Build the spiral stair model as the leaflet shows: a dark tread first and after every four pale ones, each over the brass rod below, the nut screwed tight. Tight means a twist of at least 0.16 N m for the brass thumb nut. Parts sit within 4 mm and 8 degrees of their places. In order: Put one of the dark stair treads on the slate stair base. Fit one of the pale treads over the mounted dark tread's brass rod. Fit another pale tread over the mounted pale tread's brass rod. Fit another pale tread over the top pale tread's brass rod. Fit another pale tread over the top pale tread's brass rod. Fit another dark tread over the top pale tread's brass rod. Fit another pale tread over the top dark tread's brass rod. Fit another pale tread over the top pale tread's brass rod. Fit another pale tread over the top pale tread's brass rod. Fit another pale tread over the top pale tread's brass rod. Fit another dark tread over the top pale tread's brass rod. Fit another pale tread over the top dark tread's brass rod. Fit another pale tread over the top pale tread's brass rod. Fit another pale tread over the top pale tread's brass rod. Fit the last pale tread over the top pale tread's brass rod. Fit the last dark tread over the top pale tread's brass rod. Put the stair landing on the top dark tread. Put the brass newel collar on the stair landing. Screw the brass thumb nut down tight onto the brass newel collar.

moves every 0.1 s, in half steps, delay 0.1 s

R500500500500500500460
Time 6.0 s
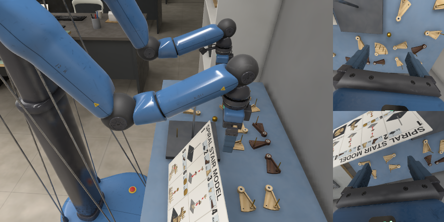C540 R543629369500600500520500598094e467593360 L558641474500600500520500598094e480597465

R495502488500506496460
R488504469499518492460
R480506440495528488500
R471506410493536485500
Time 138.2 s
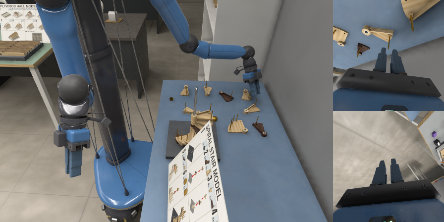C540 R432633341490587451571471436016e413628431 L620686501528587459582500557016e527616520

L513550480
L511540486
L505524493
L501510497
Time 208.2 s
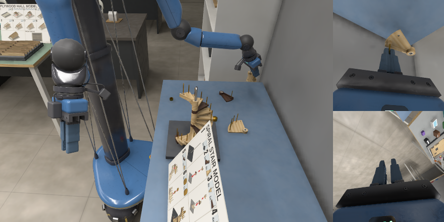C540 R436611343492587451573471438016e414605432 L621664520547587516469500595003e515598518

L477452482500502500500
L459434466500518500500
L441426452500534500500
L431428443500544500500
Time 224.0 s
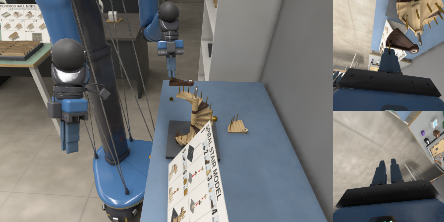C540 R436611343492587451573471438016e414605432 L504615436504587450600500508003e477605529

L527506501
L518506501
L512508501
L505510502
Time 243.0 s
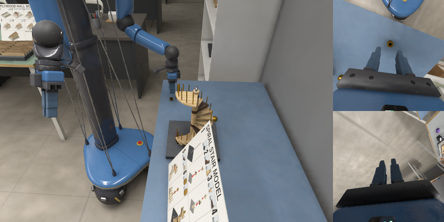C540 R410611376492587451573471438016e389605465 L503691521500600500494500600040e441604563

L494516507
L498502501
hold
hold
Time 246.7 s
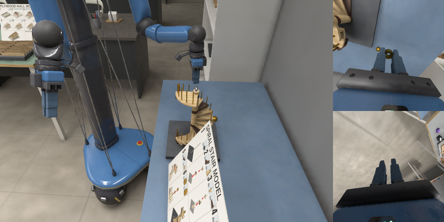C540 R411611376492587451573471438016e389605465 L534648482503600497496503600019e475601535

L503434409502502504500
L496434408503502503500
L489436406503500503500
L483436407501500502500
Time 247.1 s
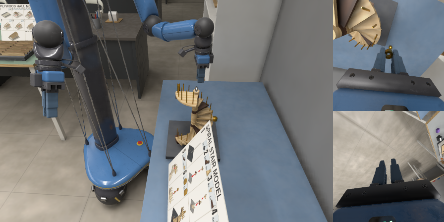C540 R411611376492587451573471438016e389605465 L534634461501600500497500600019e484592518

L480448419
L482464440
L486478464
L494490487
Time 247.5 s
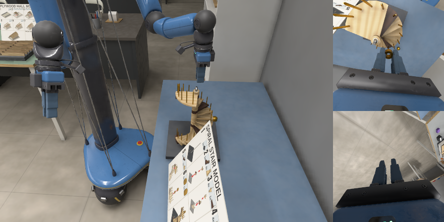C540 R410611376492587451573472438016e389605465 L530624445500600500497500600019e486586508

hold
L501500502
hold
hold
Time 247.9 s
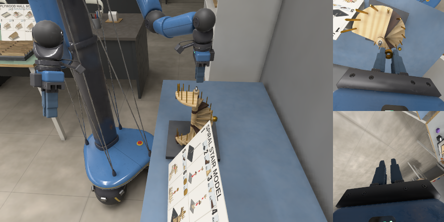C540 R411611376492587451573471438016e389605465 L530623444500600500497500600019e486586508

L494500487501500502500
L489500474
L488502473
L489506476501500502500
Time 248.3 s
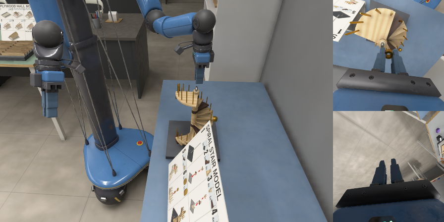C540 R411611376492587451573471438016e389605465 L529623441499600500497500600019e487584505

L493508484
L497508493
L499510498
L498512501
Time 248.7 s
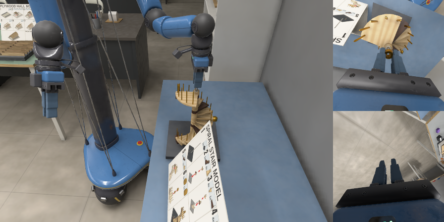C540 R411611376492587451573471438016e389605465 L527625437498600501497499600019e486583503

L498512501
L500512500
L500508500
hold
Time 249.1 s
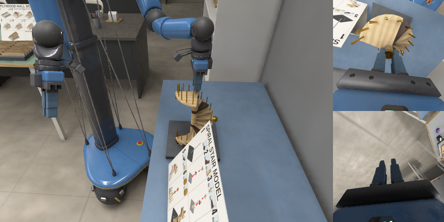C540 R411611376492587451573471438016e389605465 L527628437498600501497499600019e486583504

hold
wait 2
L500506500498500501500
L500512500499500503500
L501514502
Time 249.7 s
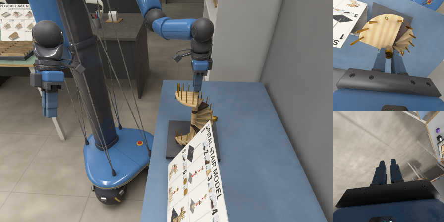C540 R411611376492587451573471438016e389605465 L527629438498600500497500600019e486583504

L500510500
hold
hold
hold
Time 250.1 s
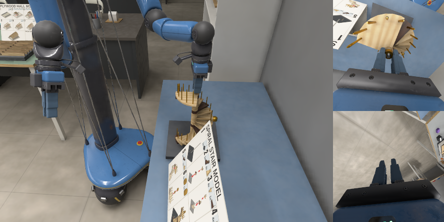C540 R411611376492587451573471438016e389605465 L527631437497600500497500600019e486583504

hold
L501500502500500500524
hold
L500500500
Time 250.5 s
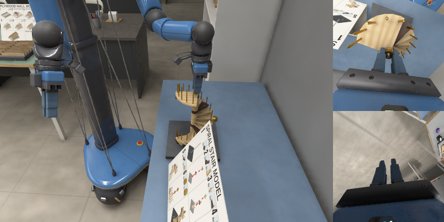C540 R411611376492587451573471438016e389605465 L527631438497600500497500600019e486583504

hold
hold
hold
hold
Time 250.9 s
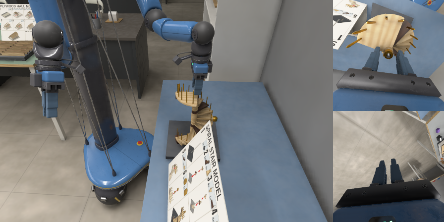C540 R411611376492587451573471438016e389605465 L527631437497600500497500600043e486583504

hold
L500496500
L500478500
L503462503500498500500
L520460515500486500500
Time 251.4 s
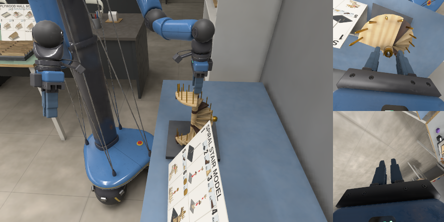C540 R411611376492587451573471438016e389605465 L528627438497600500496500600043e487583504

L540472531500470500500
L560498546500462500500
L573524557502458499500
L573542562501458497500
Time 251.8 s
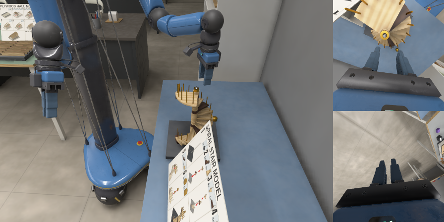C540 R411611376492587451573471438016e389605465 L542627449498600500466499594043e492583508

L569552561499458498500
L560558561499458498500
L554564562501456497500
L546572559501456497500
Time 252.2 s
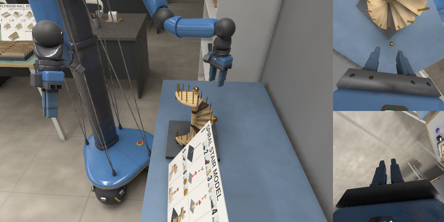C540 R411611376492587451573471438016e389605465 L555641462499600500436500577043e496585516

L536578556502456499500
L525582552502456499500
L516582546499456498500
L504566533499464498500
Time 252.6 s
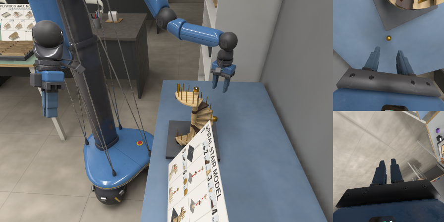C540 R411611376492587451573471438016e389605465 L560657472499600500416499555043e498587521

L498544521501476497500
L498522510501488497500
L497506503500496500500
hold
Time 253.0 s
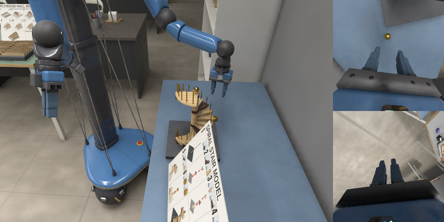C540 R410611376492587451573471438016e389605465 L560664475500600500410500545043e497588522

hold
L500500500
R500506500e500508500 L500508500e500508500
R500520500e500522500 L500520500e500522500
R500534500e500536500 L500532500e500536500
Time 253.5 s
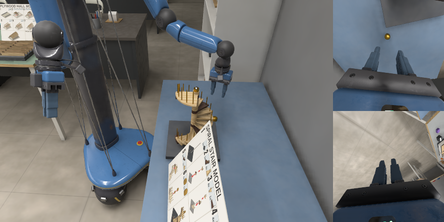C540 R411612376492587451573471438016e389607465 L560665475500600500411500545043e498590522

R500546500e499542503 L500544500e500540500
R500554500e497542508 L500554500e502540499
R500548500e498540505 L500548500e502540499
R498540501e500540500 L500540500e500540500
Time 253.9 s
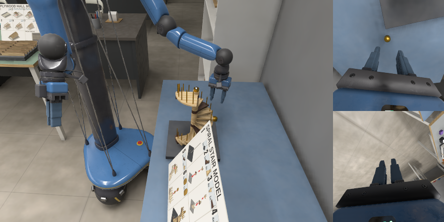C540 R411623376492587451573472438016e388616466 L560676475499600500411499545043e498599522

R498538501e500540500 L500540500e500540500
R500538500e500540500 L500538500e498542501
R500538500e502540499 L500538500e498542501
R500538500e500540500 L500540500e498542501
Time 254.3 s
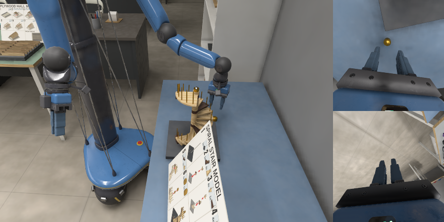C540 R410632376492587451573471438016e388626466 L560684475500600500411500545043e498608522

R500538500e500540500 L500540500e498542501
R500534500e501540497 L500534500e498542501
R500524500e503538492 L500524500e496542502
R501512502
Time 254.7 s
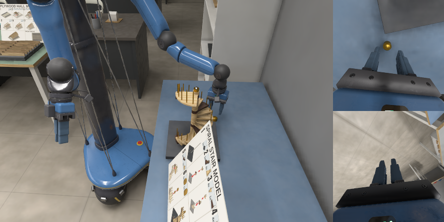C540 R411640376492587451573471438016e389635465 L560693475500600500411500545043e498617522

hold
R498500501
L498502501
hold
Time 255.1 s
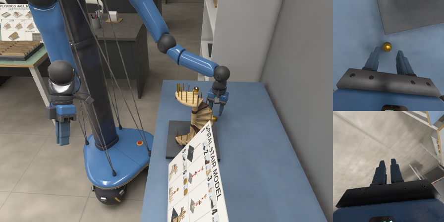C540 R410640376492587451573471438016e389635465 L560693475500600500411500545043e498618522

hold
L502508499
L504520498499500498500
L504536498
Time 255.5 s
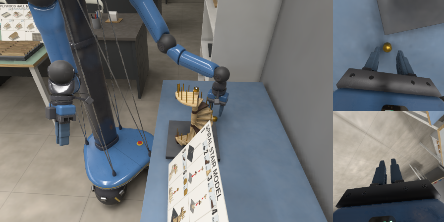C540 R410641376492587451573471438016e389635465 L560696475500600500411500545043e498617522

L502548499
L502540499
L500528500
L500514500
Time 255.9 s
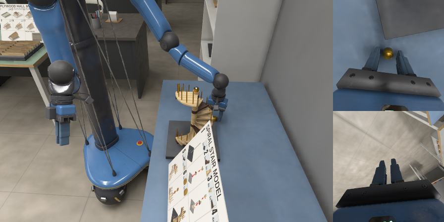C540 R411641376492587451573471438016e389635465 L561704475500600500411500545043e502613519

hold
hold
L500498500500500500460
L500500500500500500460
L500500500500500500460
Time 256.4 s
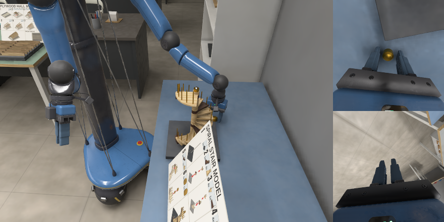C540 R410641376492587451573471438016e389635465 L560705475500600500411500545043e502613519

hold
L500498500500500500462
hold
hold
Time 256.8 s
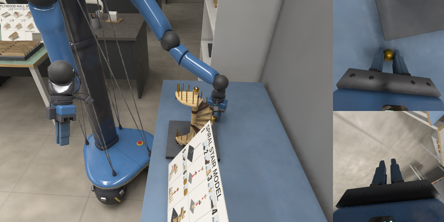C540 R411641376492587451573471438016e389635465 L560705475500600500411500545026e502613519

L500482500
L500460500
L493436494500496500500
L484414483500494500500
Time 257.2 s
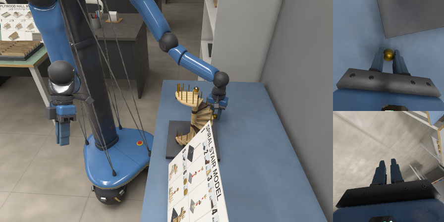C540 R411641376492587451573472438016e389635465 L560697474501600500410501543026e498617521

L474408472500492500500
L468412466501488502500
L473430473501490502500
L484452483
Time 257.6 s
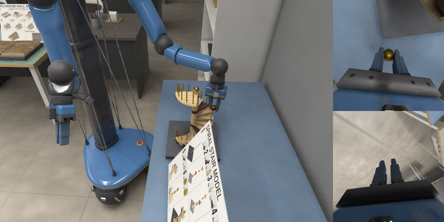C540 R410641376492587451573471438016e389635465 L554678468501600500407501537026e493619521

L492476492501498502500
L498490496
hold
L500500500
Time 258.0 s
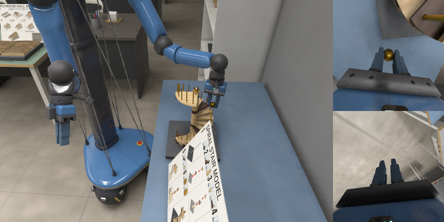C540 R411641376492587451573471438016e389635465 L553675467500600500407500536026e493619520

hold
hold
R500496500 L500496500
R500486500e500488500 L500486500e498488501
R500472500e500472500 L500472500e498472501
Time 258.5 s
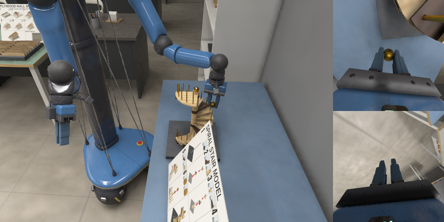C540 R411639376492587451573472438016e389634465 L553674467500600500407500536026e493618520

R500460500e500462500 L500460500e498462501
R498452501e502460495 L498450501e500460500
R498450501e502460495 L498450501e500460500
R500458500e501460497 L500458500e500460500
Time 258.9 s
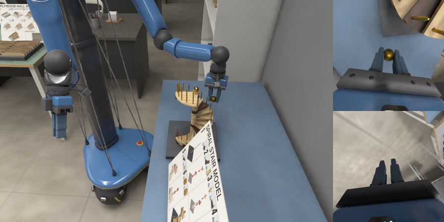C540 R410629376492587451573471438016e389625464 L553663467500600500407500536026e493609520

R500462500e500460500 L500462500e500462500
R500458500e500460500 L500458500e500462500
R500460500e500460500 L501458502e498460501
R500462500e499460503 L501460502e500460500
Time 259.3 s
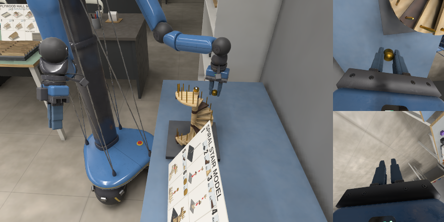C540 R411620376492587451573471438016e389616464 L553655467500600500407500536026e494600520

R498460501e498460501 L498460501e500460500
R498460501e500460500 L498460501e498460501
R500464500e497460503 L500464500e498460501
R500476500e497464508 L500476500e500464500
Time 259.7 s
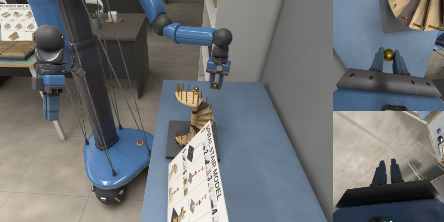C540 R410612376492587451573471438016e389607464 L553646467500600500407500536026e493591520

Re496480506 L500490500e500482500
hold
L500498500
hold
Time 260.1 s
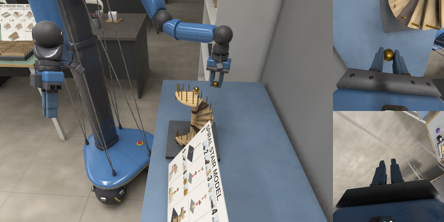C540 R411611376492587451573471438016e389605465 L553645467500600500407500536026e493589520

hold
L485484487500494500500
L467468471500486500500
L450450452500480500500
L439434437500478500500
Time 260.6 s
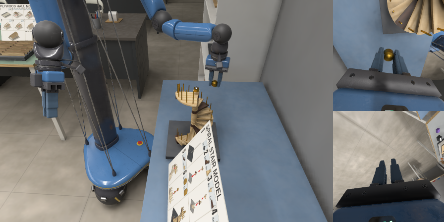C540 R411611376492587451573471438016e389605465 L549641462500600500404500529026e491589517

L437426427500478500500
L440430428500478500500
L450450441500484500500
R501498502 L464474457501490502500
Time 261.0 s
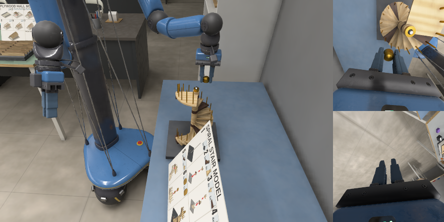C540 R410611376492587451573471438016e389605465 L535625447501600500401501513026e488585509

L481490478
hold
hold
hold
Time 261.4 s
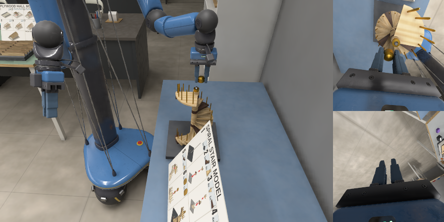C540 R411611376492587451573471438016e389605465 L532624443500600500401500510026e488584506

hold
hold
L489498490
L480500480499500498500
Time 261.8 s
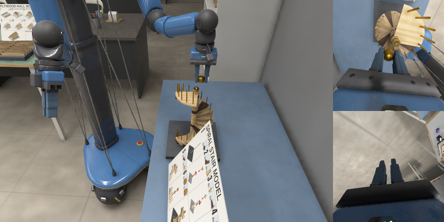C540 R411611376492587451573471438016e389605465 L531624442500600500401500510026e487584506

L480502478
L483506481
L487506486
L493508494
